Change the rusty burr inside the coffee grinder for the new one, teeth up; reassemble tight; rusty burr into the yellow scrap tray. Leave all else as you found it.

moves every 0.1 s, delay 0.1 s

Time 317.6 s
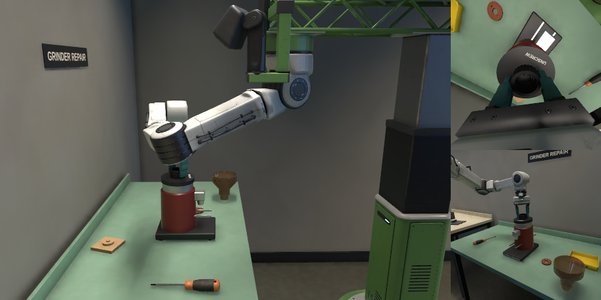C514 R456602565497600503573504432054e465554482

R500502501498500499500
R500501500498500499500
R500501500
hold
hold
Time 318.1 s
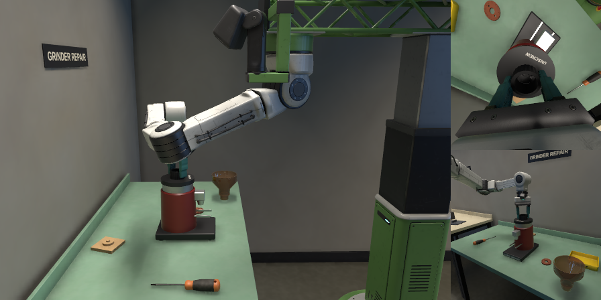C514 R456603566500600500573500432055e464554484

R500500499500521500500e497491499
R500500500500543500500
R500500500500552500500
R500500500500552500500e495484500
R500500500500552500500
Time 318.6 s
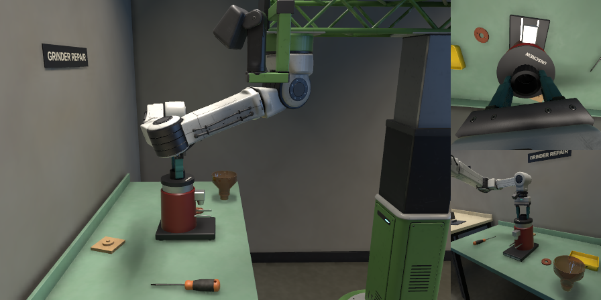C514 R456603566500600500532500405054e463550483

R500500500500552500500
R500500500500552500500e495485502
R500500500500552500500
R500500500500553500500
R500500500500553500500e497488502
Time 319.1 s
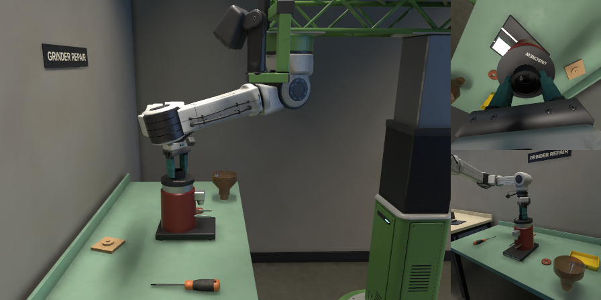C514 R456604566500600500432500426054e460542483

R500500500500552500500
R500500500500552500500e497488502
R500500500500552500500
R500500500500552500500e497488503
R500500500500552500500
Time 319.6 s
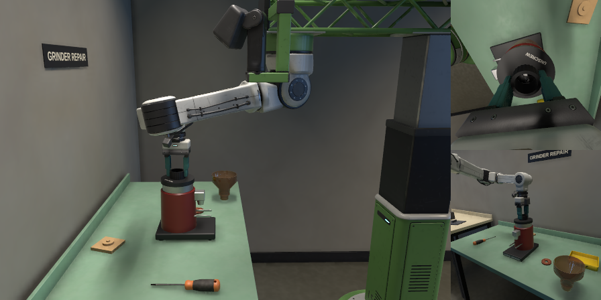C514 R456604566500600500400500505054e459536484

R500500500500552500500
R501500500500552500500e498490502
R501500500500553500500
R501500500500553500500
R501500500500552500500e499494501
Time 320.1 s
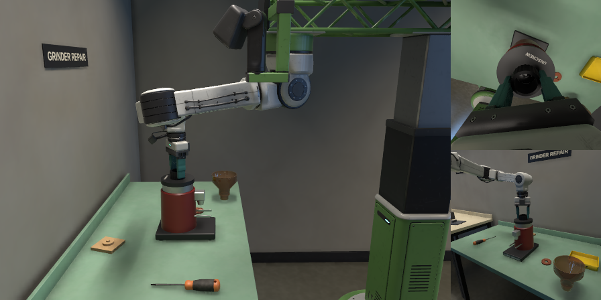C514 R456604566500600500457500590054e458530484

R501500500500552500500
R501501500500549500512e499493501
R501501500500531500500
hold
hold
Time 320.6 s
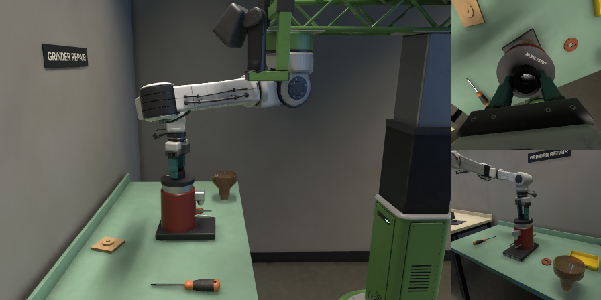C514 R456604566500600500529500596054e457527485

hold
hold
R500500500
R500499500500500500500
R500499500500497500500
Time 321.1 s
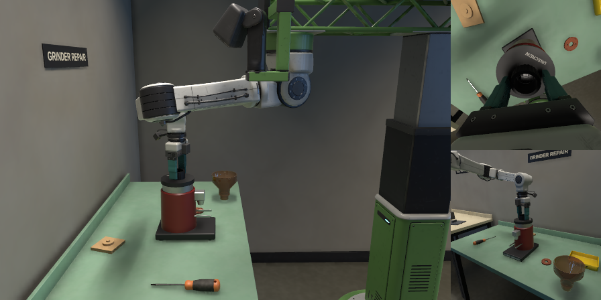C514 R456604566500600500530500595066e457527485

R500500500500478500500
R500500500500459500500e500503500
R500500500500449500500
R500499500500448500500
R500499500500448500500
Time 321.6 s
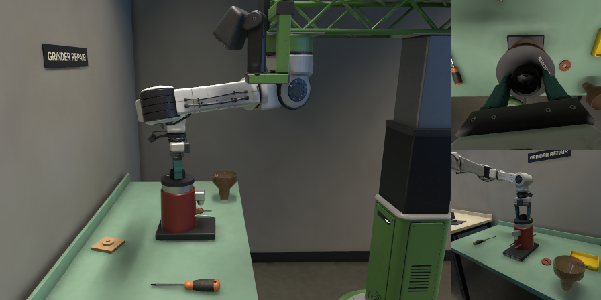C514 R456604566500600500471500596066e457529485

R500500500500448500500e501506501
R500500500500447500500
R500500500500447500500
R500500500499448500500
R500500501499448500500e501508501
